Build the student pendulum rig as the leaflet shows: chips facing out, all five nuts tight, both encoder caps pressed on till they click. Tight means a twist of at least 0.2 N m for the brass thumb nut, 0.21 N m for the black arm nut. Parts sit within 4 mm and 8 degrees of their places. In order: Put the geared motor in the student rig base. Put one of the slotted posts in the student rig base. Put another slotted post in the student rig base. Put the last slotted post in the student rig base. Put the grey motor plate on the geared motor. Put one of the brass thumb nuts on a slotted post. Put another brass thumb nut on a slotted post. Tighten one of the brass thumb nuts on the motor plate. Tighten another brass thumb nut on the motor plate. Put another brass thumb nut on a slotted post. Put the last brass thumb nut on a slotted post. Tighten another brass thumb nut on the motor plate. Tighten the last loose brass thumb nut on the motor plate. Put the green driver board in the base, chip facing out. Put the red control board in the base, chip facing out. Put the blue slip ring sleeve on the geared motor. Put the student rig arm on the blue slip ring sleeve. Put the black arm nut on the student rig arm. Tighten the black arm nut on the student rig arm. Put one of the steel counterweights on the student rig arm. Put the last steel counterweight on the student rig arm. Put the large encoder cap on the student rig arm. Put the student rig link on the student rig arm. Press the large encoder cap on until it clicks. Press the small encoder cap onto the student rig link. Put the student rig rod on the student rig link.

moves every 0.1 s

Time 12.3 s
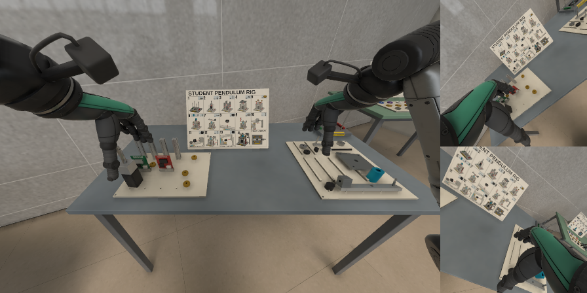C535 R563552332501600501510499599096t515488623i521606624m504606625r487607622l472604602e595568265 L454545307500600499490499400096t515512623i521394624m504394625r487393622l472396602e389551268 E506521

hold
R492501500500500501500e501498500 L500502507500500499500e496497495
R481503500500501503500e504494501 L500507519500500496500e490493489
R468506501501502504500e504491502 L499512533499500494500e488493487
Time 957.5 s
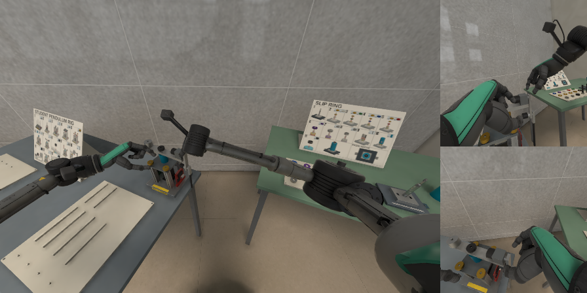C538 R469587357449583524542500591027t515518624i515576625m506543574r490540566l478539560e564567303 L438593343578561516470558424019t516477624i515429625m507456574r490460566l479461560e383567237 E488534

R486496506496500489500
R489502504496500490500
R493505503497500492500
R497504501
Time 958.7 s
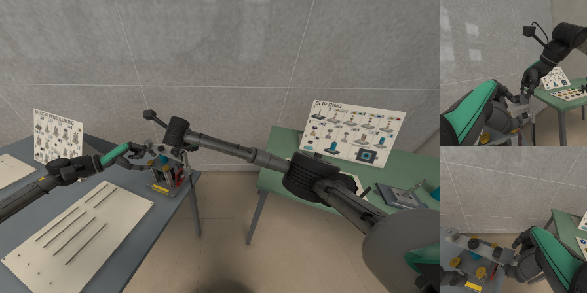C538 R463592359462591518541499591022t515521624i515573625m506543574r490540566l478539560e552564305 L438593343578561516470558424019t516477624i515429625m507456574r490460566l479461560e383567237 E488534

R497510502i500501500e498500499
R498507501499501501500
R499503501
R500501500500500500500
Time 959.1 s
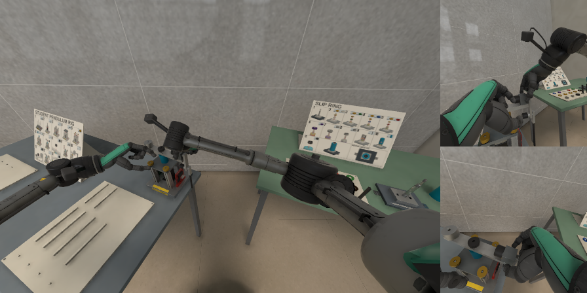C538 R462595360462591518542500591024t515519624i515575625m506543574r490540566l478539560e551565304 L438593343578561516470558424019t516477624i515429625m507456574r490460566l479461560e383567237 E488534

hold
Rt500502500i500498500
Rt500504500i500496500
Ri500496500
Rt500503500i500496500
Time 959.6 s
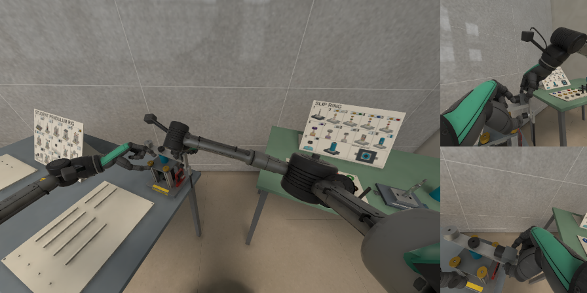C538 R462595360462591518542499591019t515523624i515571625m506543574r490540566l478539560e551565304 L438593343578561516470558424019t516477624i515429625m507456574r490460566l479461560e383567237 E488534

Rt500503500i500496500
Rt500503500i500496500
Rt500503500i500495500
Rt500503500i500495500
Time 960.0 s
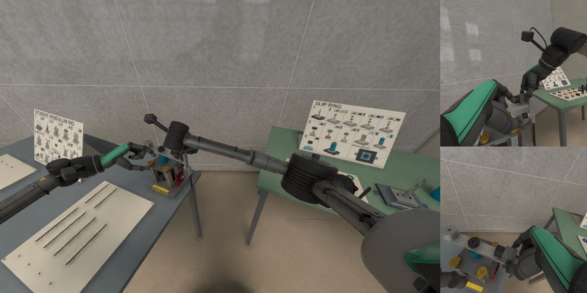C538 R462595360462591518542499591014t515525624i516567626m506543574r490540566l478539560e551565304 L438593343578561516470558424019t516477624i515429625m507456574r490460566l479461560e383567237 E488534

Rt500500501i500498500
Rt500503500i500496499m500500499r500500499
Rt501509498i501491497m500500497r500500497l501500498
Rt501513496i502488496
Rm500500497r500500497l501500497
Rt500513497i501487497m500500497r500500497
Rm500500497r500500497l501500497
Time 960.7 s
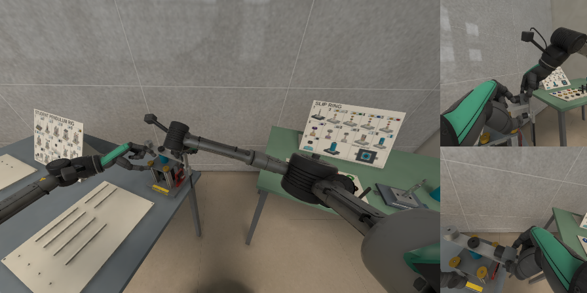C538 R462595360462591518542499591012t515527624i516565625m506543570r490540562l479539556e551565304 L438593343578561516470558424019t516477624i515429625m507456574r490460566l479461560e383567237 E488534

Rm500500497r500500497
hold
R500500500500499500500t501513497m500500497r500501497l500500498
R501500501500498500500
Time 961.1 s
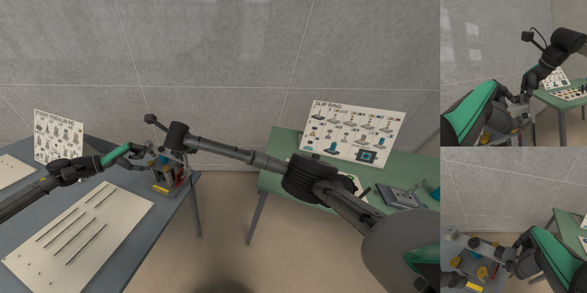C538 R462595360462591518541499591012t515527624i515565625m506544566r491540559l479539553e551565304 L438593343578561516470558424019t516477624i515429625m507456574r490460566l479461560e383567237 E488534

R501500502500498500500m500500497l500501498
R501500502500498500500
R501500502500497500500m500501498r499501499l500501499
R501500502
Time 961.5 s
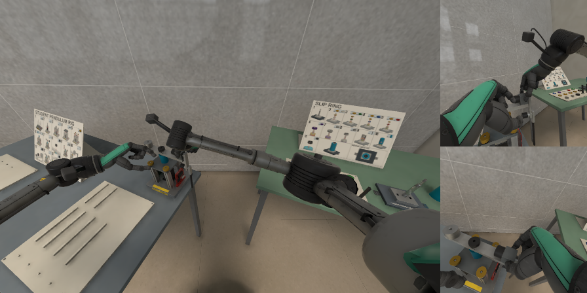C538 R463595361461591517538499593013t515526624i515564625m507544563r490541557l479540552e553565305 L438593343578561516470558424019t516477624i515429625m507456574r490460566l479461560e383567237 E488534

R501500502500498500500
R501500502r500501499l500501499
hold
hold
hold
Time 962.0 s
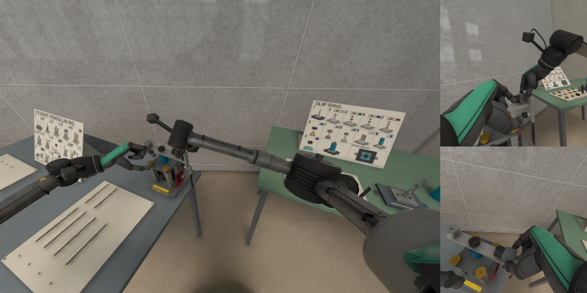C538 R463595361461591516537499593013t515526625i515564625m507545563r490542556l478541551e553565305 L438593343578561516470558424019t516477624i515429625m507456574r490460566l479461560e383567237 E488534

R501500502500499500500
R501500502500498500500
R501500502
R501500502500499500500
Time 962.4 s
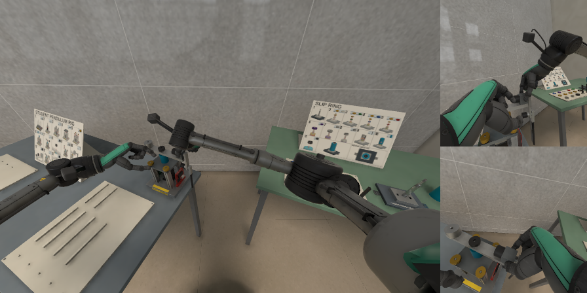C538 R463595362461591515535499594013t516526625i515563625m507545563r490542556l478541551e554565305 L438593343578561516470558424019t516477624i515429625m507456574r490460566l479461560e383567237 E488534

R501500503
hold
Ri502490497r500501499
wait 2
R501500502500499500500
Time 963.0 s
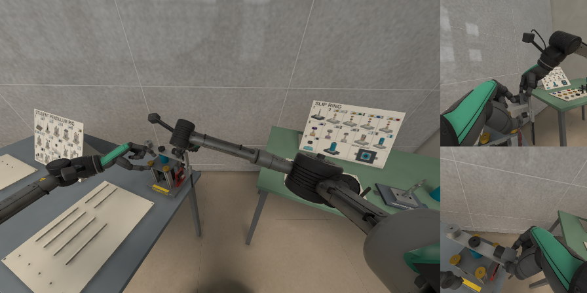C538 R463595362461591515534499594014t516525625i516563625m507544563r490543556l478541551e554565305 L438593343578561517470558424019t516477624i515429625m507456574r490460566l479461560e383567237 E488534

hold
R501500502500499500500
R501500503500499500500
R501500503500499501500t498515496i501491497
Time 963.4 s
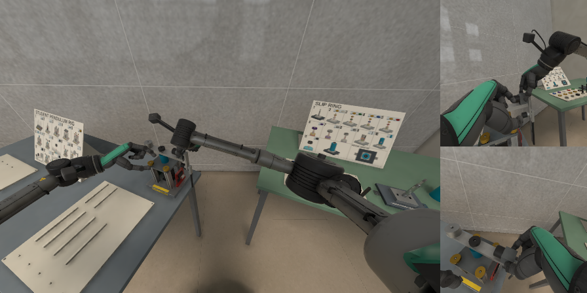C538 R463595362461591514533499594014t516525625i516563625m507544563r490543556l478541551e554565305 L438593343578561517470558424019t516477624i515429625m507456574r490460566l479461560e383567237 E488534

hold
R501500503500499500500
R501500502
R500500501500501500500
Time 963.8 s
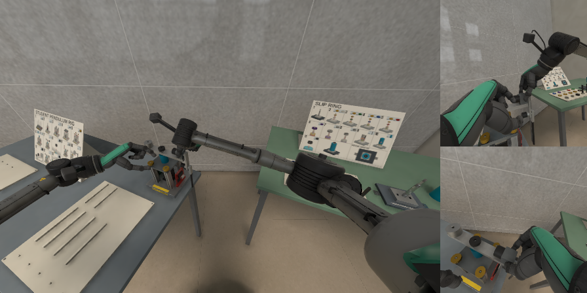C538 R463595362460591513532500595014t516524625i515562625m507544563r490543556l478541551e555565305 L438593343578561517470558424019t516477624i515429625m507456574r490460566l479461560e383567237 E488534

R500500500500503500500
R500500499500503500500
R500500499501503500500t499512497i501494498
Rt500504499i501498499
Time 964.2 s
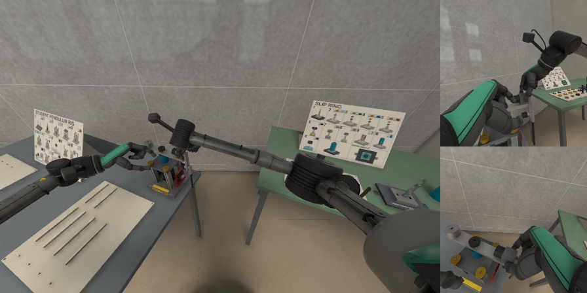C538 R463595362461591515535500594014t515525624i515563625m507544563r490543556l478541551e554565305 L438593343578561516470558424019t516477624i515429625m507456574r490460566l479461560e383567237 E488534

R500500500t500499500i500499500
Rt500498500i500501500
Rt500498500
Rt500498500i500503500
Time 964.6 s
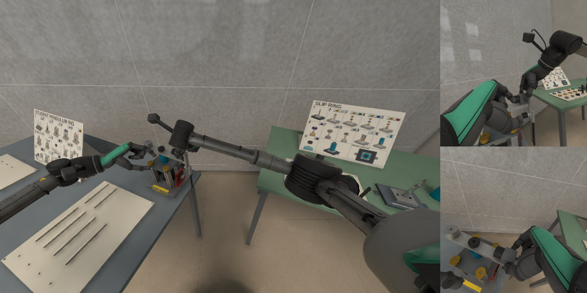C538 R463595362461591516536499593018t515522625i515564625m507544563r490543556l478541551e554565304 L438593343578561516470558424019t516477624i515429625m507456574r490460566l479461560e383567237 E488534

Rt500495500i500507500m500500502r500499501l500499501
Rt500493500i500510501m500499506r500499502l501497503
Rt500495500i500509501m500498507r500499505l500498505
Rt500499500i500505500m500499507r500499504
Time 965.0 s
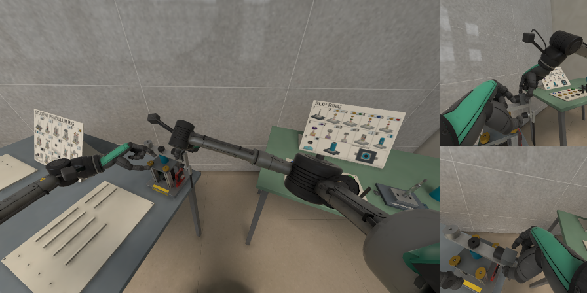C538 R463595362461591516536499593028t515515625i515574626m507543568r490542558l479539554e554565304 L438593343578561516470558424019t516477624i515429625m507456574r490460566l479461560e383567237 E488534

Rt500502500m500500505r500499506l500500502
Rr500499505l501500502
Rm500501502r500499504
Rl500500502
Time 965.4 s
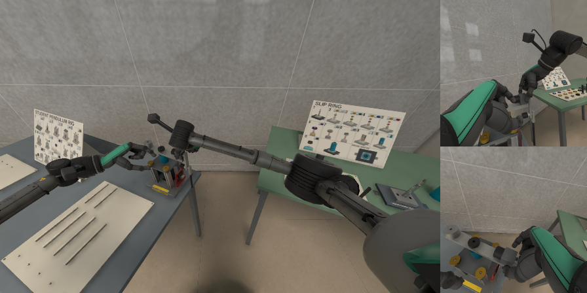C538 R463595362461591516536499593027t515517625i515576625m507544574r490540565l479539557e554565304 L438593343578561516470558424019t516477624i515429625m507456574r490460566l479461560e383567237 E488534

R500499499r500500501l500500502
R501495499
R503491499l500500502
R505486498
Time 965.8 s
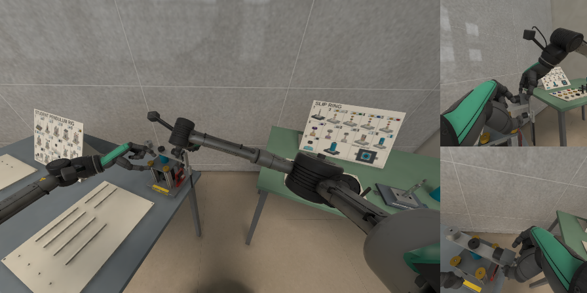C538 R464593361461591516536499593027t515517625i515576625m507544574r490540566l478539559e554565305 L438593343578561516470558424019t516477624i515429625m507456574r490460566l479461560e383567237 E488534

R506483497
R506483498e505492504
R505487499
R503492499
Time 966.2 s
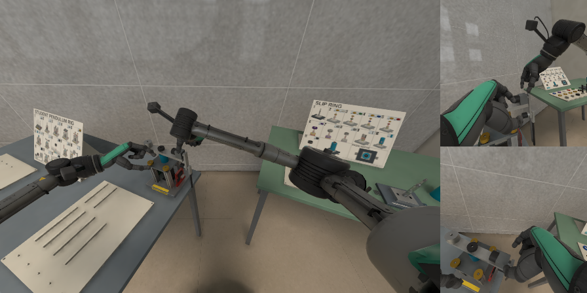C538 R466586361461590516536499593027t515517625i515576625m507544574r490540566l478539560e556562306 L438593343578561516470558424019t516477624i515429625m507456574r490460566l479461560e383567237 E488534

hold
hold
hold
R503500495 L498497497
R508499490 L496495494
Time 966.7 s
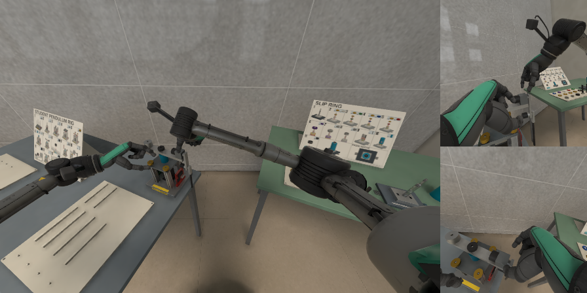C538 R466586360461591516536499593027t515517625i515576625m507544574r490540566l478539560e557562306 L438592343578561516470558424019t516477624i515429625m507456574r490460566l479461560e383566236 E488534

R514498484 L494492490
R519497479 L493490487
R524496474 L491486484
R527496470e528501494 L489485481
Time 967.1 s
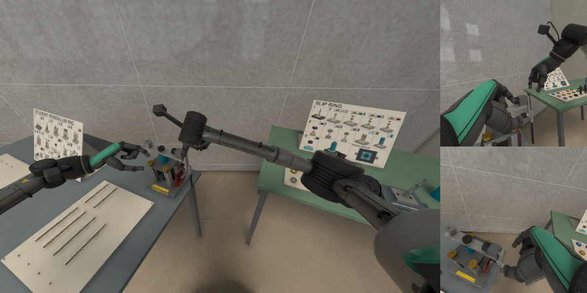C538 R474585351460590516536499593027t515517625i515576625m507544574r490540566l478539560e565564304 L435588338578561517471558424019t515477624i515429625m507456574r490460566l479461560e380563231 E488534

R525497472 L489486482
R521498476499500499500 L491488485
R516499482 L494492489
R511499488 L495494493
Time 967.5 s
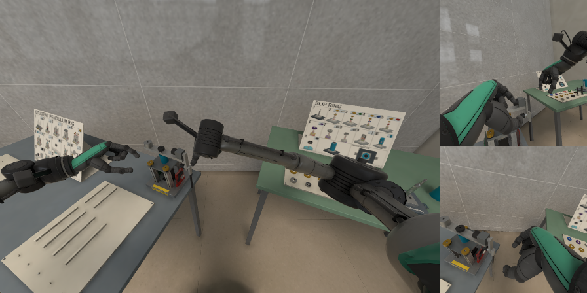C538 R483584341461591516536499593027t515517625i515576625m507544574r490540566l478539560e574565302 L431583332578561517471558424019t515477624i515429625m507456574r490460566l479461560e377559225 E488534

R506499494 L498497497
hold
hold
hold
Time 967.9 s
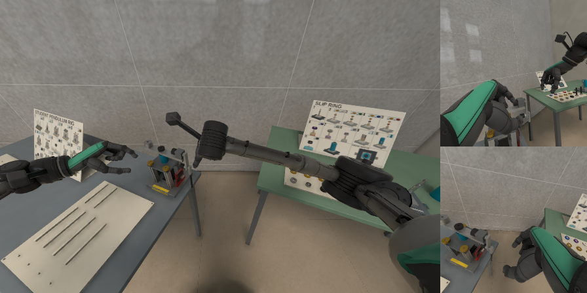C538 R484584340461591516536499593027t515517625i515576625m507544574r490540566l478539560e576565301 L430583331578561517471558424019t515477624i515429625m507456574r490460566l479461560e377558224 E488534

hold
hold
hold
hold
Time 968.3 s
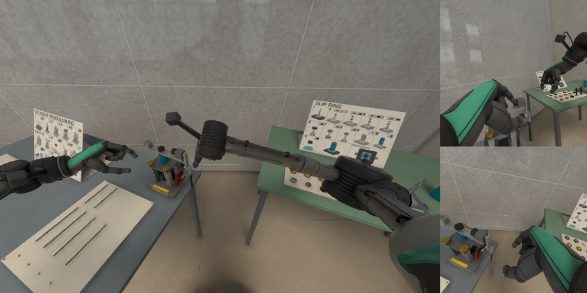C538 R484584340461591516536499593027t515517625i515576625m507544574r490540566l478539560e576565301 L430583331578561516471558424019t515477624i515429625m507456574r490460566l479461560e377558224 E488534

hold
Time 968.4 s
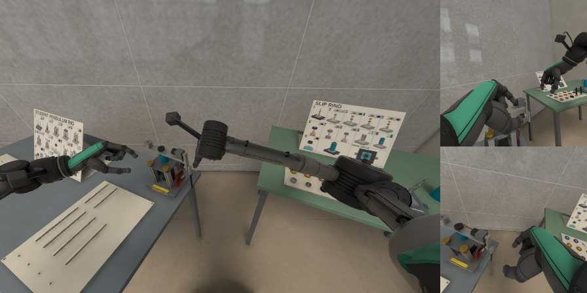C538 R484584340461591516536499593027t515517625i515576625m507544574r490540566l478539560e576565301 L430583331578561516471558424019t515477624i515429625m507456574r490460566l479461560e377558224 E488534

hold
hold
hold
hold
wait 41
done
